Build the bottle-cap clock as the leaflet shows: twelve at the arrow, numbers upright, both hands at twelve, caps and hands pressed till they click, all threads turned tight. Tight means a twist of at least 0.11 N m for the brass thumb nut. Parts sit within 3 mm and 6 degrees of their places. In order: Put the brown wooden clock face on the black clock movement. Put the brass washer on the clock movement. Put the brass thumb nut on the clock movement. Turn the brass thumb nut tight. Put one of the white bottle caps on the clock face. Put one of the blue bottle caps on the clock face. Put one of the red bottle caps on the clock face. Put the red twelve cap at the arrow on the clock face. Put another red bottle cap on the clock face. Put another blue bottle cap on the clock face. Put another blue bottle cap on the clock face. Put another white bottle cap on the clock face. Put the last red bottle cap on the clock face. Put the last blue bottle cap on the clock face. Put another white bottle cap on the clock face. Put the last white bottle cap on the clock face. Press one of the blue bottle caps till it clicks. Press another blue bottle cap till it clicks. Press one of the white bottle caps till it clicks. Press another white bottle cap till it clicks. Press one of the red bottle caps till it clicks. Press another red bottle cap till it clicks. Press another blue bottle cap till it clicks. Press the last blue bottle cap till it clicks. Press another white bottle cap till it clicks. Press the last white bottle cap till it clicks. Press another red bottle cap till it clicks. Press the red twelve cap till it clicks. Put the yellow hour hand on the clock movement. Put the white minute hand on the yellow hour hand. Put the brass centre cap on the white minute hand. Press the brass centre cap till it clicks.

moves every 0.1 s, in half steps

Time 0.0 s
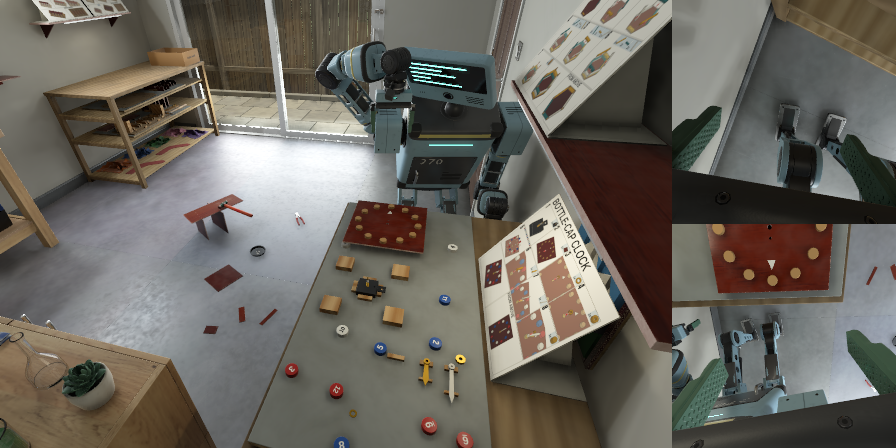C536 R545609534500600499400500505110e494573590 L656747543501600500400501506110e674717614

hold
hold
B499498502
B498496504
B497494506
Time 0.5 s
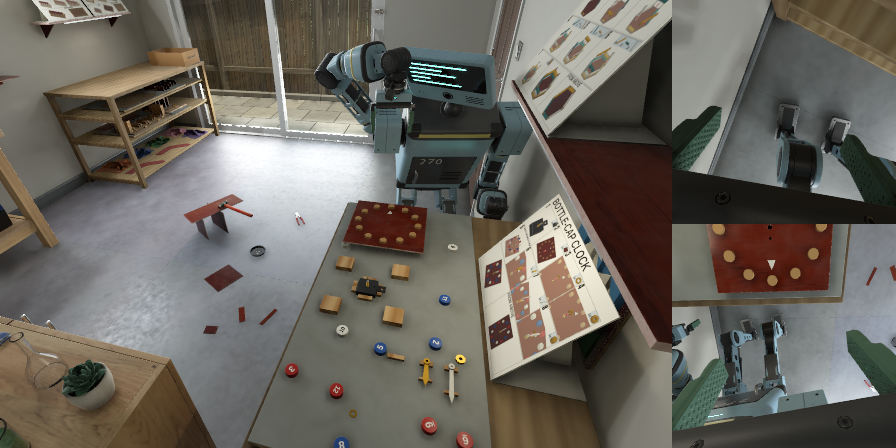C536 R544609534500600499400500504110e494573590 L656747544501600500400501505110e673717615

B495492508
B494490510
B494489512
B493487514
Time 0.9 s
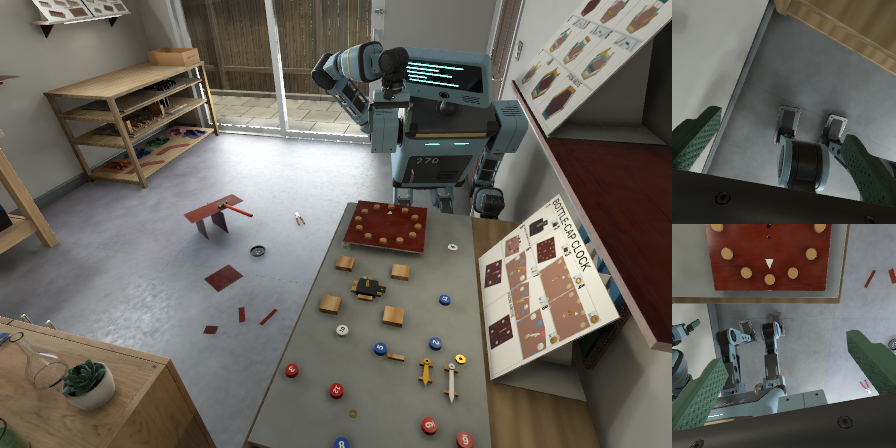C536 R543609535500600499400500501110e491573589 L654747548501600500400501502110e669717619

B492485516
B491483518
B490481520
B489479521
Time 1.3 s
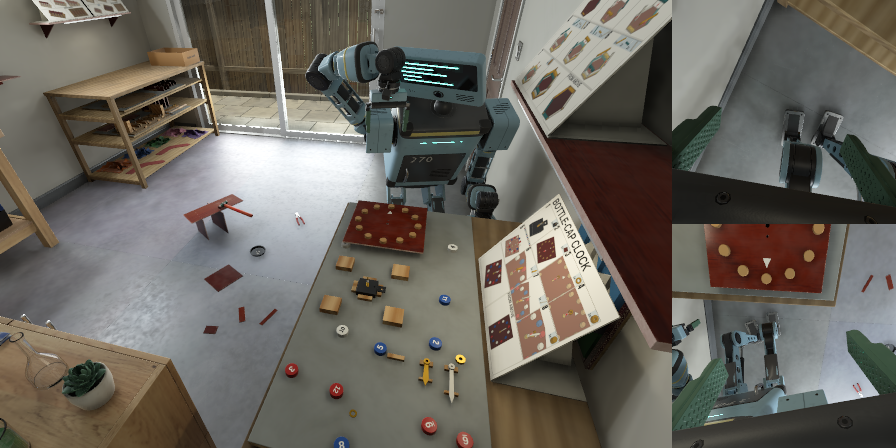C536 R540609535500600499400500495110e485573587 L650747555501600500400501496110e662717627

B488478523
B487476525
B486474527
B486473528
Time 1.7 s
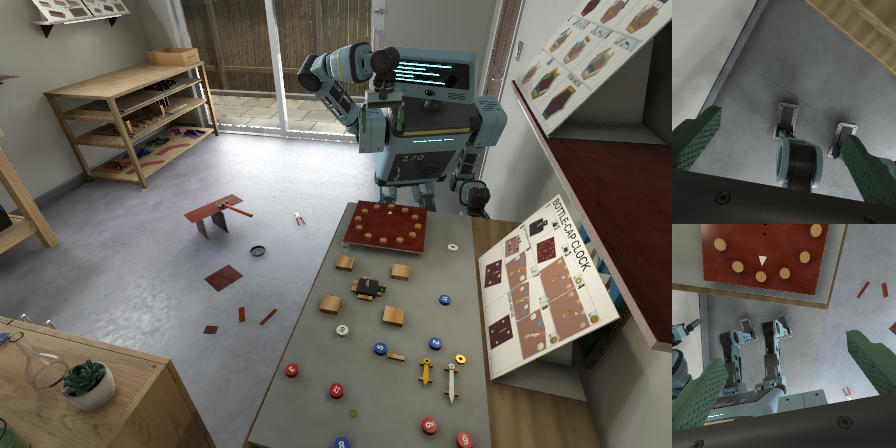C536 R536609536500600499401500487110e478573584 L644747565501600500401501489110e651717636

B485472529
B484470531
B483469532
B483468533
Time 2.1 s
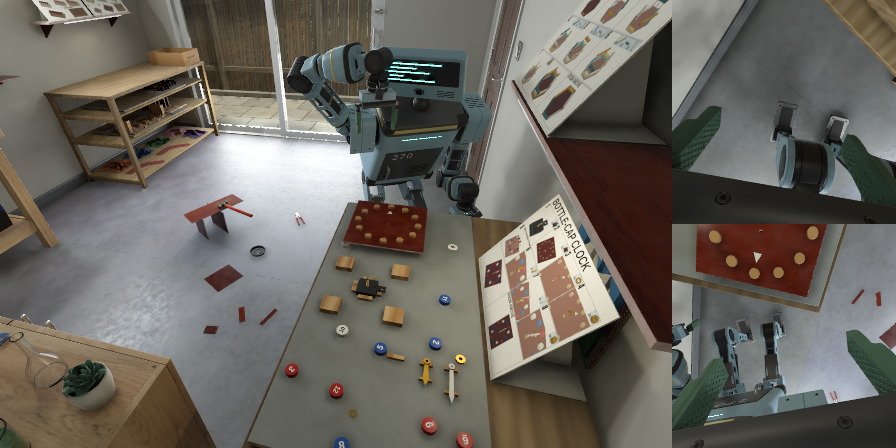C536 R531609537500600499402500478110e469573579 L636747575501600500402501479110e636717647

B483467534
B482465536
B481464537
B481463538
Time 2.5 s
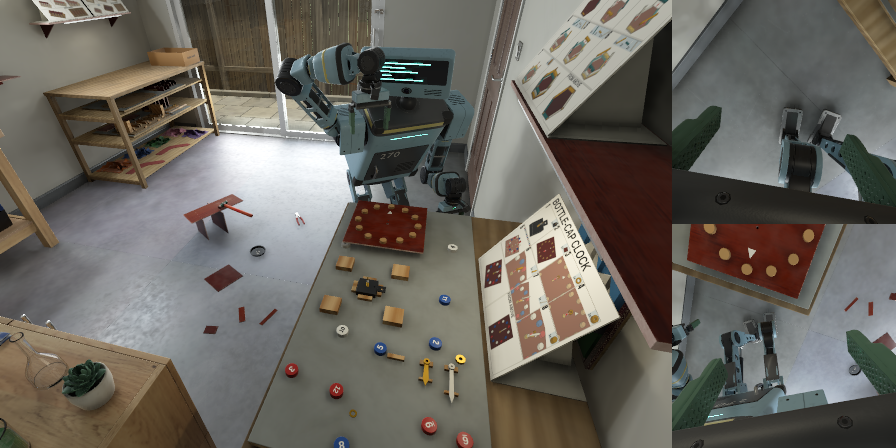C536 R525609537500600499405500467110e459573572 L626747587501600500405501469110e618717658

B481462539
B480462540
B480461541
B479460541
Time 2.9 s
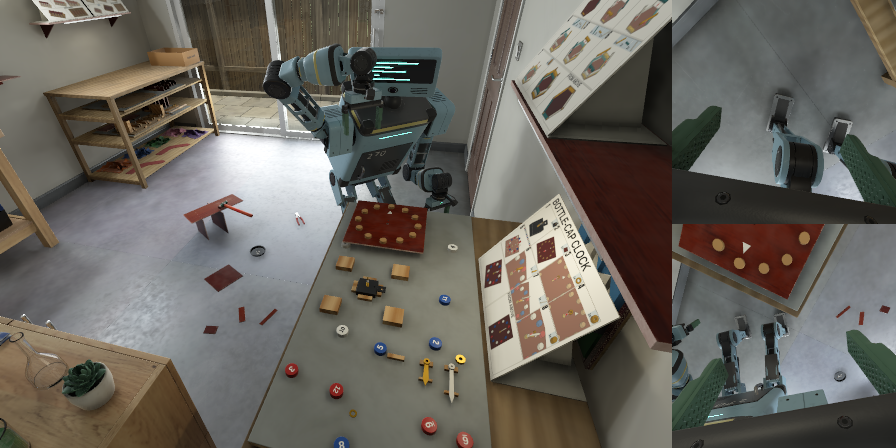C536 R520609537500600499410500456110e450573563 L613747598501600500410501457110e597717668

B479459542
B479459542
B479459542
B479459543
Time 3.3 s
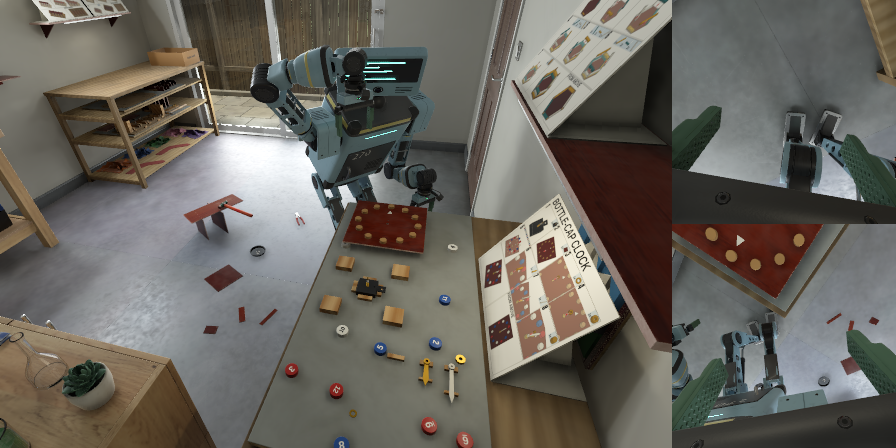C536 R513609535501600500416500445110e440573552 L598747608501600500416501446110e573717675

B479459543
B478458543
B478458543
B479458543
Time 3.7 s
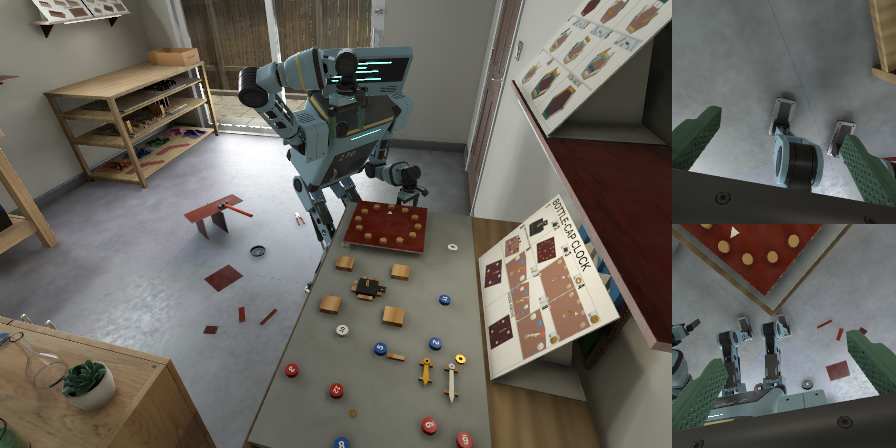C536 R507609533501600500424500434110e433573541 L581747616501600500424501435110e548717680

B479459543
B479459542
B479459542
B479460541
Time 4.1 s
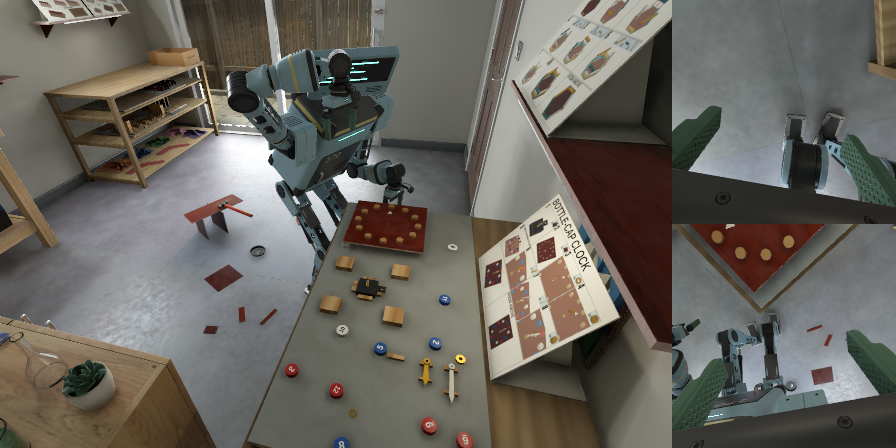C536 R501609530501600500433500425110e426573528 L564747622501600500433501426110e523717681

B479461541
B480461540
B480461540
B481463538
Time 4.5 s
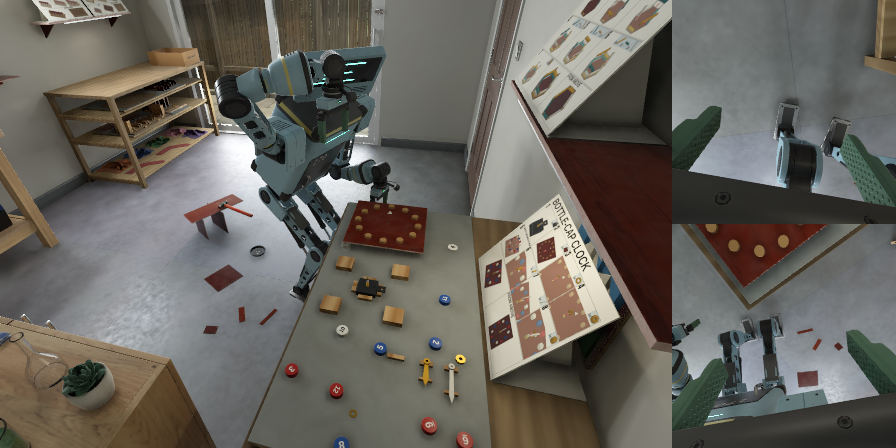C536 R496609526501600500443500418110e422573515 L547747626501600500442501418110e499717679

B481464538
B482465537
B482465536
B483467534
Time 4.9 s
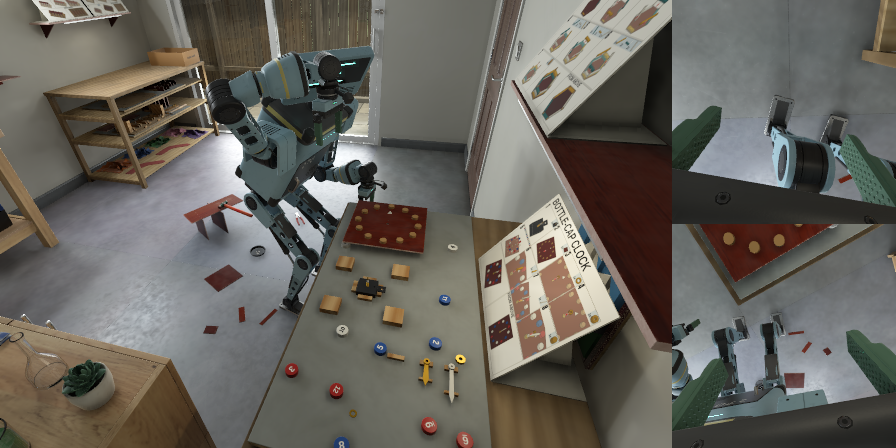C536 R492609523501600500453500412110e420573503 L532747627501600500451501413110e478717674

B483468533
B484469531
B484471530
B485472529
